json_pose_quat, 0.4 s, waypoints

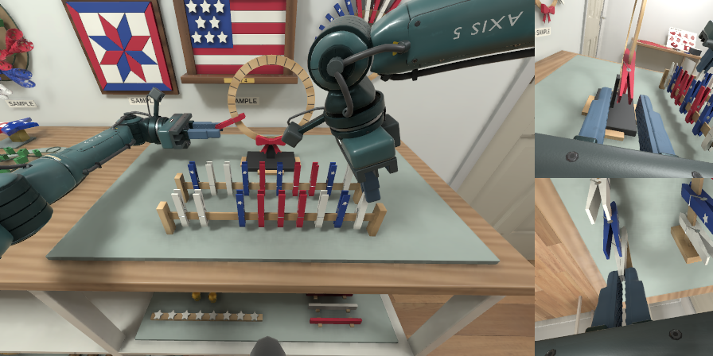R 384 -163 962, 0 -40 -91, 100 -1 0, 6. L 624 127 958, -1 -100 1, -100 1 0, 28. Base. Camera 116 0 1186, 80 0 -60, 0 -100 0
{"right": {"position": [0.384, -0.163, 0.962], "rotation": [0.146, 0.694, 0.690, -0.147], "gripper": 0.006}, "left": {"position": [0.624, 0.127, 0.958], "rotation": [0.504, 0.494, -0.502, 0.500], "gripper": 0.028}, "base": [0.000, 0.000, 0.000]}

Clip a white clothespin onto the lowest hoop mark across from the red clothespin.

{"right": {"position": [0.384, -0.164, 1.013], "rotation": [0.116, 0.699, 0.696, -0.117], "gripper": 0.000}, "left": {"position": [0.612, 0.154, 0.950], "rotation": [0.475, 0.522, -0.530, 0.470]}}
